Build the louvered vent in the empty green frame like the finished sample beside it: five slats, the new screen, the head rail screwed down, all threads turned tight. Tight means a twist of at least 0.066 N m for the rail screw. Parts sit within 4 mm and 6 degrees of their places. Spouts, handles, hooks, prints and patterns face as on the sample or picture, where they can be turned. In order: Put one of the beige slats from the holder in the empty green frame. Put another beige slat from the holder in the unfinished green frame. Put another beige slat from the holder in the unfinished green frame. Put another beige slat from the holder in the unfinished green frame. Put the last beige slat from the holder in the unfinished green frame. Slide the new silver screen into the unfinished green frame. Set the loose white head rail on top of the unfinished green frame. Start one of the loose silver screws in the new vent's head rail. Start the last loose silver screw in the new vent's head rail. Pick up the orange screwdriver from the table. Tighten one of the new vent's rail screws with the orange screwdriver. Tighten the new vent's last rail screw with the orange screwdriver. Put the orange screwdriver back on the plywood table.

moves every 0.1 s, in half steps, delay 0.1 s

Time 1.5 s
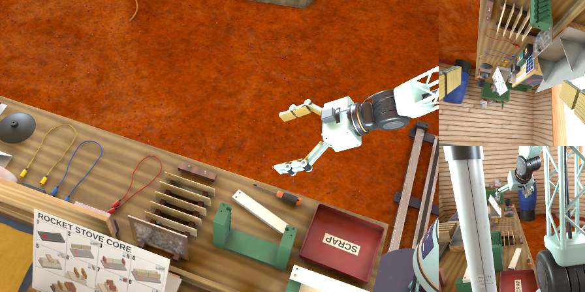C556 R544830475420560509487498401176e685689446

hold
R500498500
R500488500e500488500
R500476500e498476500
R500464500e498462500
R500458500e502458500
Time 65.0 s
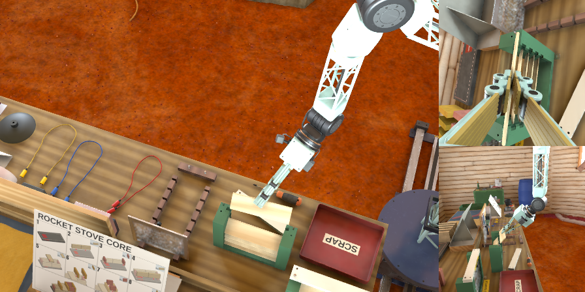C556 R535893461444566450525571566004e598720505

R494514489
R492508493500500500500
R491506496
R494508493500504502500
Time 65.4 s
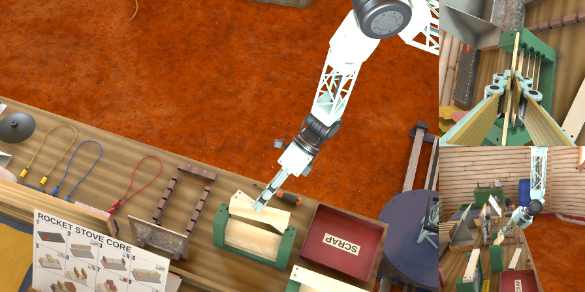C556 R533896459444566450525571566004e597723502

R500510490501508506500
R499514486504508507500
R497516484503504504500
R496520478
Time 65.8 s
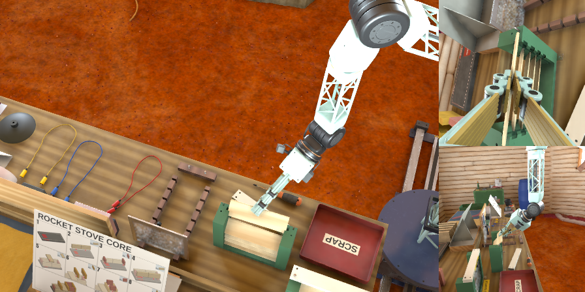C556 R533899456440565453525571566004e595726498

R492526473
R490534469
R490532471
R493524475
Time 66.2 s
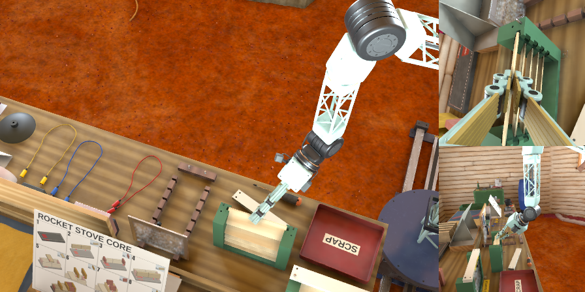C556 R531904451439565454525571566004e593731492

R494518483
hold
R500502498
hold
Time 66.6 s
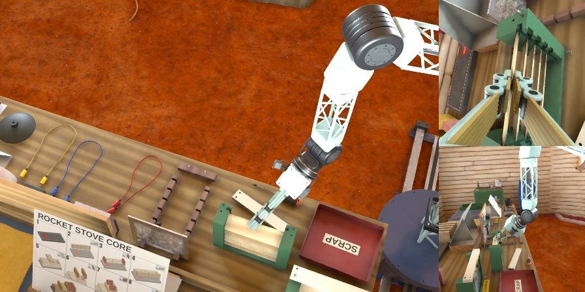C556 R530907448439564454525571566004e592735488

hold
R500500500500500500510
R500500500500500500506
hold
hold
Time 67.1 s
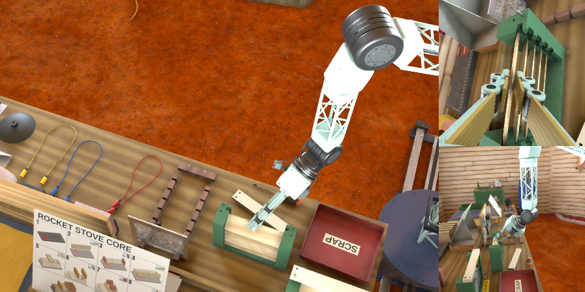C556 R530907447438564454525571566017e592735488

hold
hold
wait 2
R510462527500500500522
R517424554500498500500
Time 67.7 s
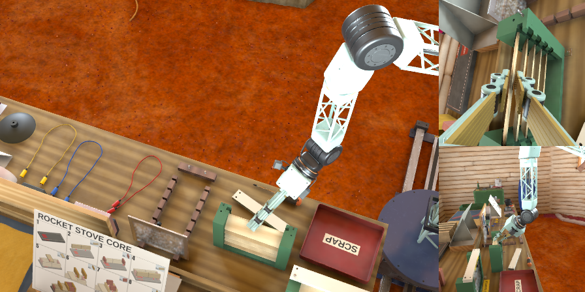C556 R530907448439564454525571566012e592735488

R506406568505490503500
R484420561509482506500
R456444546512474508500
R442462537515468511500
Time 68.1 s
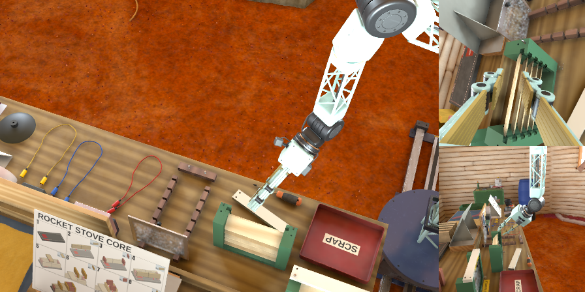C556 R530890460440564453517568571034e598720501

R434480528515466513500
R431488521515466513500
R433488520515466515500
R430490519515466515500
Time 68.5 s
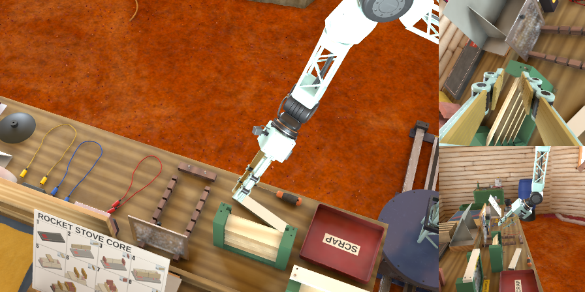C556 R516885466447565446492560580034e599718512

R432492518515468515500
R434490518515468515500
R434492516517468515500
R433496512517468515500
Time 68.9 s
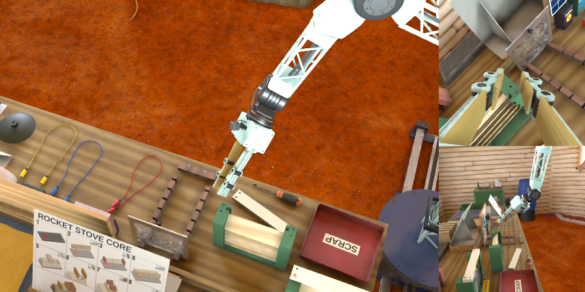C556 R501884470455567441466548581034e596723518

R434500506515468515500
R433504502515470515500
R434510497515470515500
R435510491516468517500
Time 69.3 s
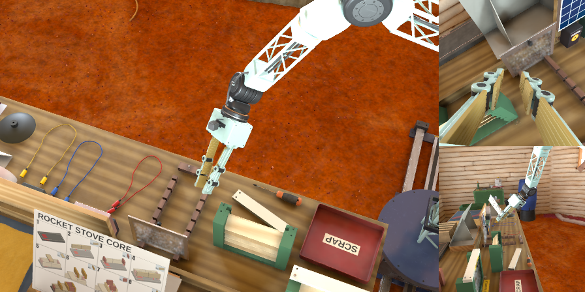C556 R487884471463570439443535574034e592731520

R436516487516468517500
R435518483516470517500
R436522477514470518500
R435524475514470518500
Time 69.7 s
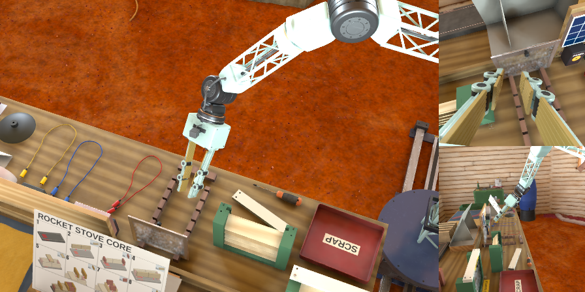C556 R474887468471574439423520561034e586743519

R435528475516470517500
R437528472514470518500
R441542461511474516500
R447556454509480512500
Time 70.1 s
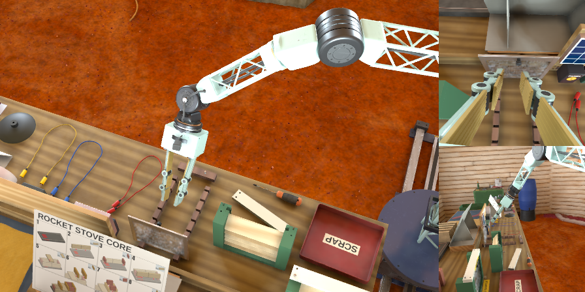C556 R461893464478578442409506541034e580762515

R467546460504490509500
R485524479
R496502493
hold
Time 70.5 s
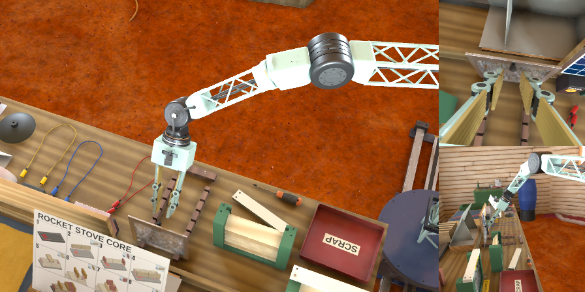C556 R455901458480580443406501534034e577780510

hold
hold
hold
hold
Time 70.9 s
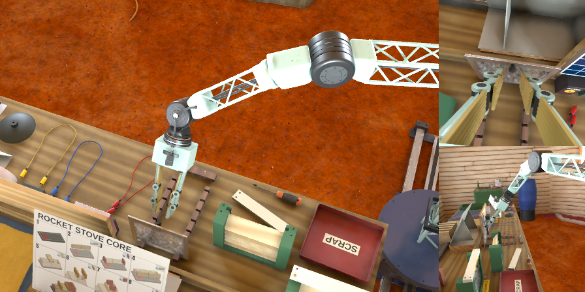C556 R455901457478579443406500535034e577778510

R495516487
R491532475
R490544469
R490540473
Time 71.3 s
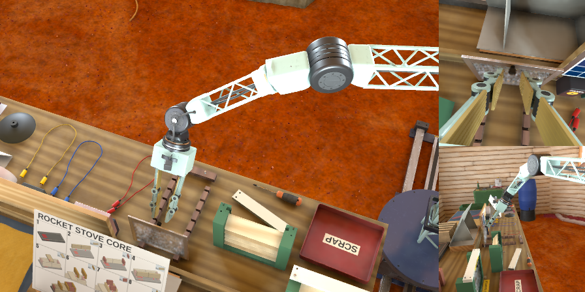C556 R453905454479579443406500535034e576782508

R493522485
hold
hold
hold
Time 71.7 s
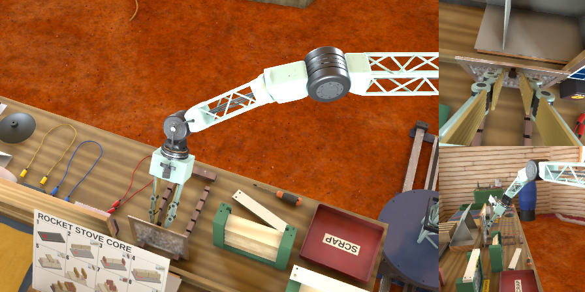C556 R452909451479579443406500535034e576789506

R500502500500500500466
hold
hold
hold
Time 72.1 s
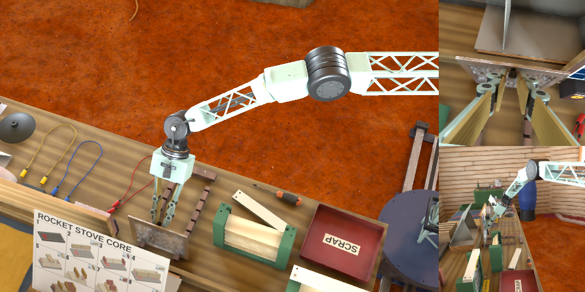C556 R452909451479579443406500535016e576789506

hold
hold
hold
hold
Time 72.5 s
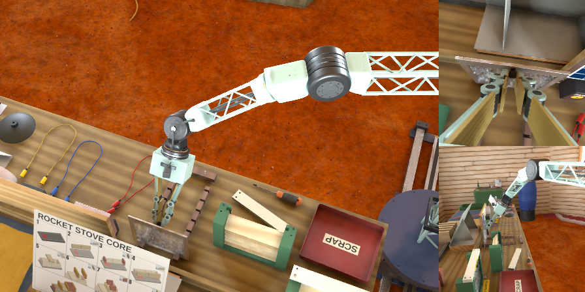C556 R452909451479579443406500535013e576789506

R500456502
R503410504
R508378511
R513386516
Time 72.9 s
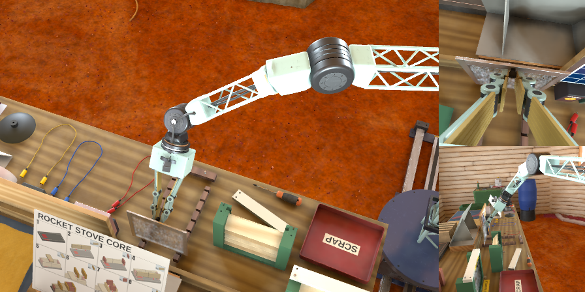C556 R452901451478578442407500536013e577781507

R519398521
R524394528499498496500
R527394531
R528398529501498496500
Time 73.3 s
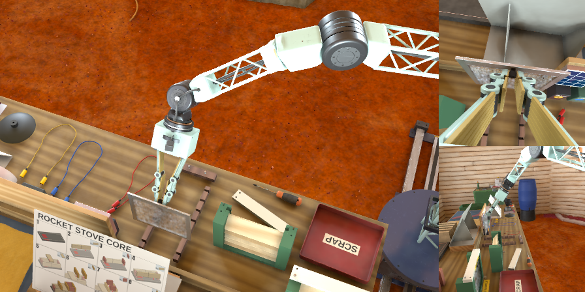C556 R457875457478579443407500536013e581759509

R532400526501498496500
R538400525501498496500
R555412521501498496500
R575428515501498496500
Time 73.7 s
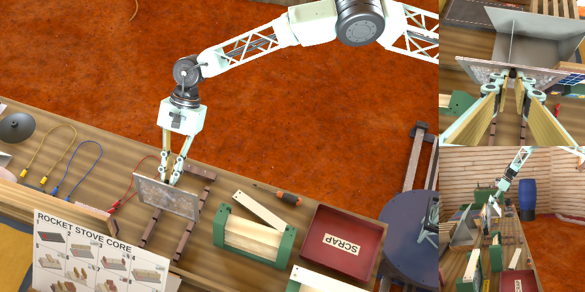C556 R464855462479580444407501536013e588740512

R593452503501498494500
R603472495
R608492488
R612498487503496493500
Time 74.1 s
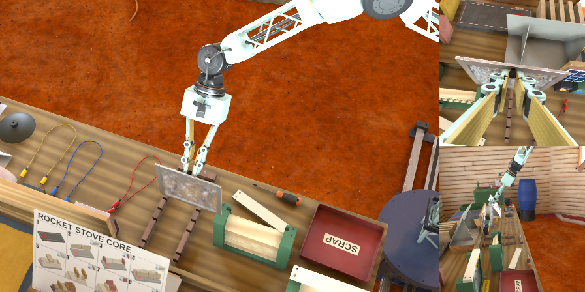C556 R483846463479580444407501537013e599717513

R612500487502496491500
R609502485
R609502485
R609502485501496494500
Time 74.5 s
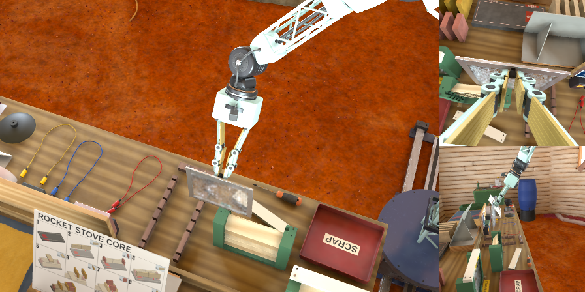C556 R506846461480581444407502537013e610702511

R609500485502496491500
R605508484
R585536486
R557562490
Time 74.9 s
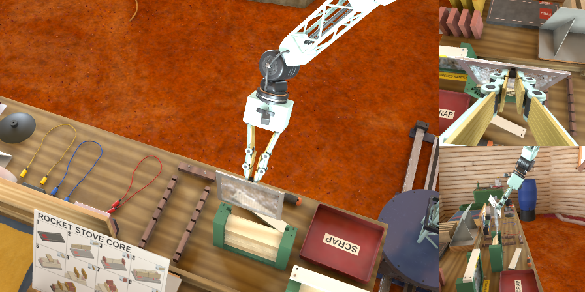C556 R528848458481582445407503536013e620690509

R527556494
R510530500
R502504502
R500500500
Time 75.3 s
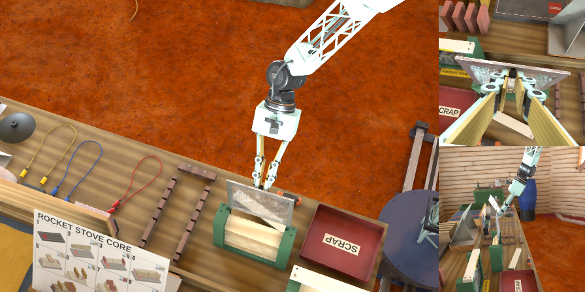C556 R534857457484582445406505535013e618693509

hold
hold
R500508502
R500516502498502500500
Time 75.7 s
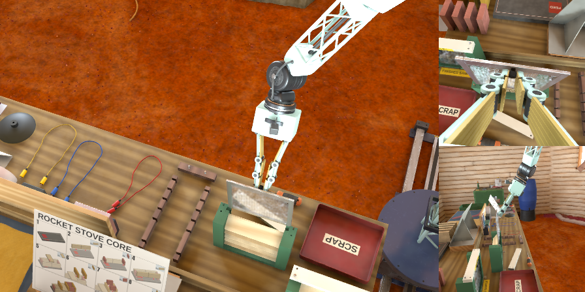C556 R534857457484582445407505535013e618693508

R500518502
R498514502
R495508503
R491504504
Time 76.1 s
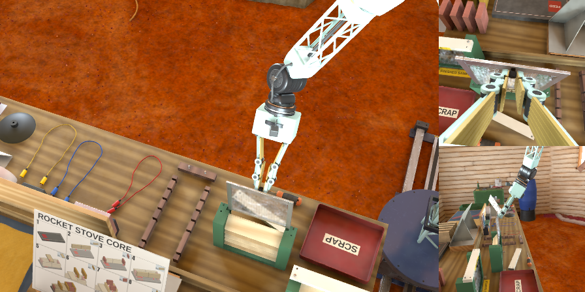C556 R534861458483581444407505536013e616695509

R496504501501500504500
R505506497502500508500
R511510496502500508500
R512510498503500505500
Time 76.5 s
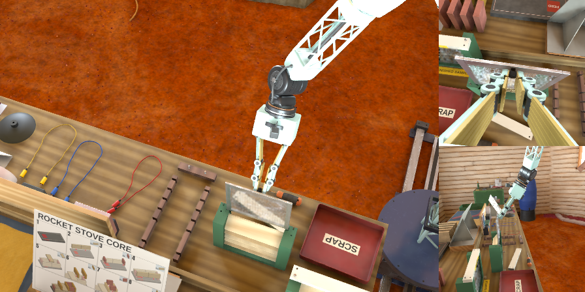C556 R533862457481581445407502536013e615696508

R506508499
hold
hold
hold
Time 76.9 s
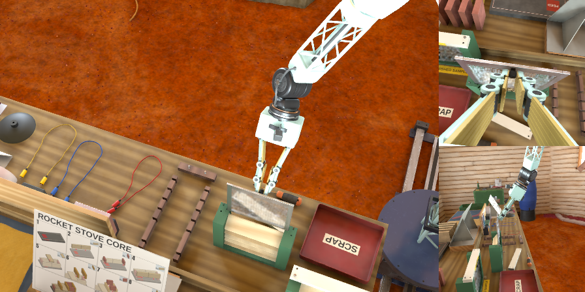C556 R534864457480582446407500536013e616695507

R502512500
R504530499
R502552500
R502568500
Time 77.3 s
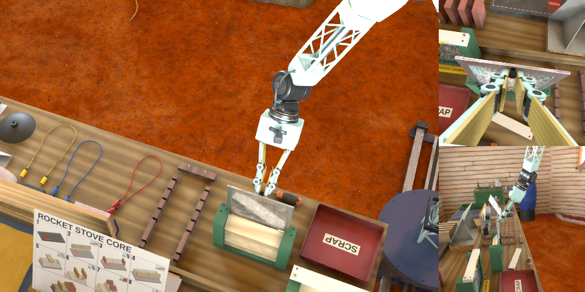C556 R535868457479582446407500536013e614697507

R500584500
R500592500
R500588500
R502578502
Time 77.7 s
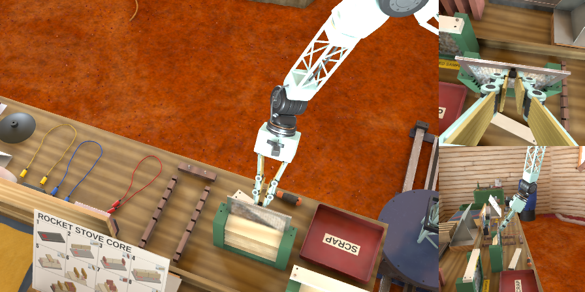C556 R535886457480582446406501535013e605709507

R502572502
R500570500
R500556500
R500536500
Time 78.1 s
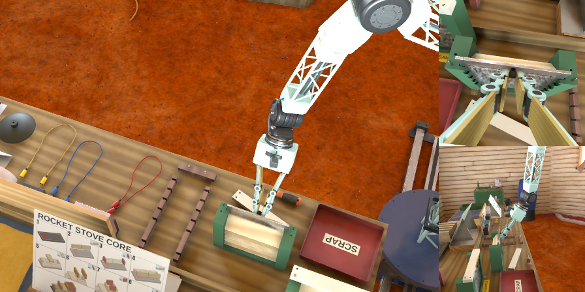C556 R535902457480582446406501535013e597722506

R502518502
R500510500
R500504500
hold
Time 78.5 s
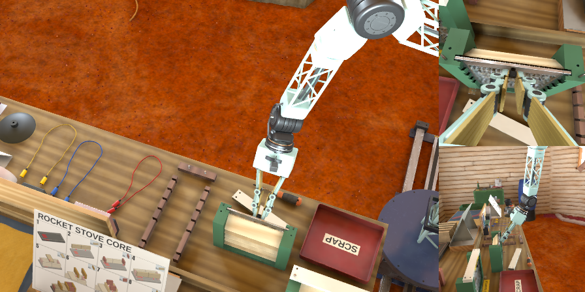C556 R535906457480582446407500536013e594726506

hold
R500500500500500500513
hold
hold
hold
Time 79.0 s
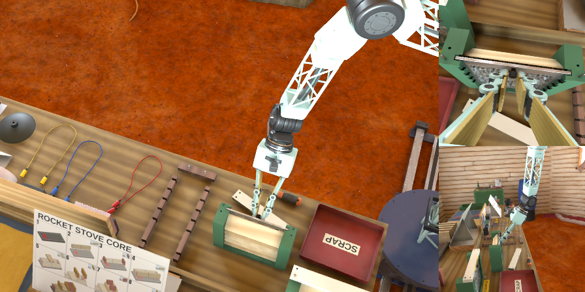C556 R535906457480582446407500536023e594726505

hold
hold
R509470525500506500533
R518446547500514500500
R517452554500524500500
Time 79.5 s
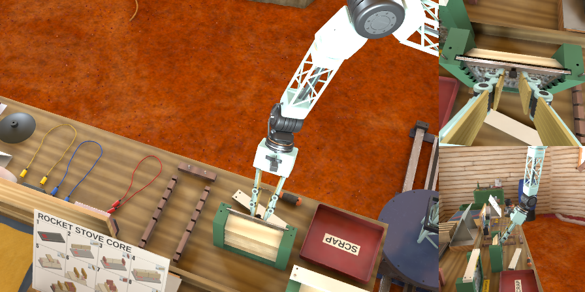C556 R535904458479582447407500537036e595725507

R510486541500534498500
R506510527501538496500
R508510527501538496500
R506510527502538498500
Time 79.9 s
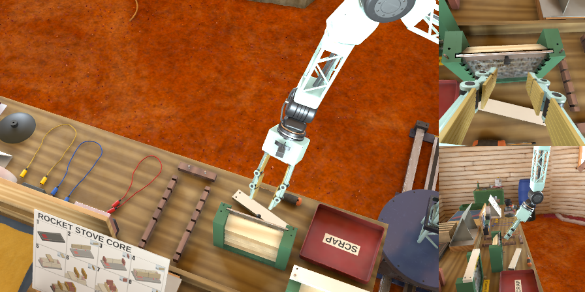C556 R538898467469582451416501554060e600717510

R506514527502540498500
R508512527504540497500
R506512527504540497500
R505514525504540497500
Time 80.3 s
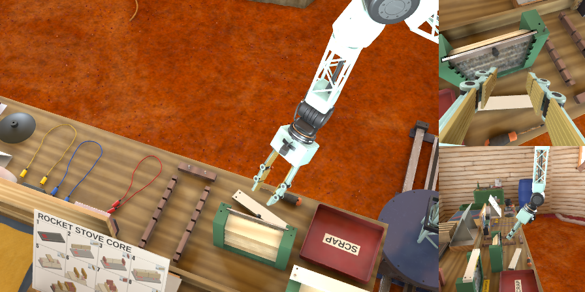C556 R540901473457582463437503578060e601716507

R504512522504540497500
R504514520504538497500
R502516520504538497500
R503518516504540497500
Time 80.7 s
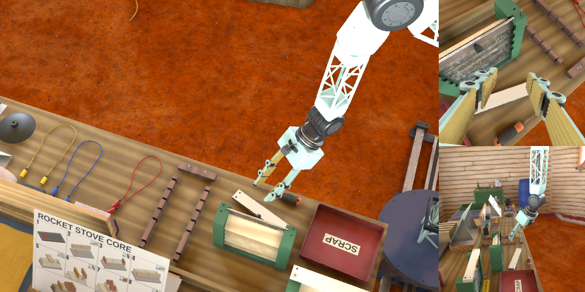C556 R540903479451584476461503592060e601716501

R503518514504540497500
R502520510504540499500
R500520508504540499500
R501522504504540497500
